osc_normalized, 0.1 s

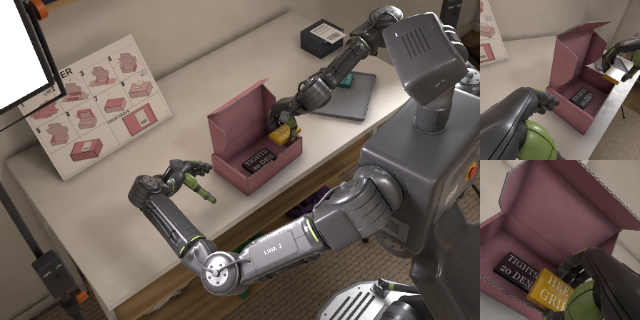R 460 -51 924, 3 0 -100, 100 -8 3, 45, tips 15 15 124, 21 75 125, 4 75 125, -12 75 122, -27 71 109. L 493 224 922, -47 -56 -68, -77 64 1, 96, tips 16 12 123, 21 -106 124, 4 -106 126, -13 -107 122, -28 -104 102. Base. Camera -294 837 2017, 51 -48 -72, -74 -67 -9

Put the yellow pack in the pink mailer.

[0.095, 0.081, -0.025, 0.000, 0.000, 0.000, 0.36, 0.000, 0.000, 0.000, 0.000, 0.000, 0.000, 0.000, 0.000, 0.000, 0.000, 0.000, 0.000, 0.000, 0.000, 0.000, 0.000, 0.003, 0.000, 0.000, 0.000, 0.000, -1.00, 0.000, 0.000, 0.000, 0.000, 0.000, 0.000, 0.000, 0.000, 0.000, 0.000, 0.000, 0.000, 0.000, 0.000, 0.000, 0.000, 0.000, 0.000]
